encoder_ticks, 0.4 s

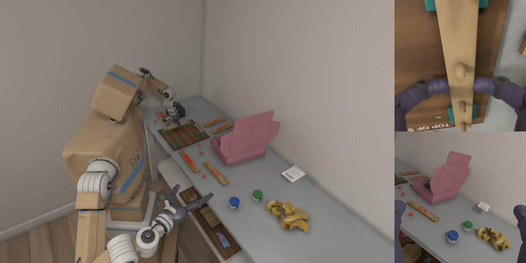R joints 8 54 36 129 -61 27 152, 370 -260 346, 51 86 -7, 83 -46 33, 126, tips 0 -74 146, 0 74 147. L joints 55 104 -78 125 -61 -23 53, 215 572 21, 17 24 -96, -57 81 10, 20, tips 0 20 130, 0 -17 130. Torso joints 460. Base. Camera 392 -795 1030, -2 79 -61, 100 4 3
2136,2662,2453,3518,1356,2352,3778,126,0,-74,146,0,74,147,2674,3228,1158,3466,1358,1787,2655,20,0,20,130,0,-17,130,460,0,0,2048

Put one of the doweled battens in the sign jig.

2136,2662,2452,3517,1356,2351,3778,126,0,-74,146,0,74,147,2668,3230,1141,3481,1388,1754,2659,5,0,8,123,0,2,120,460,0,0,2048
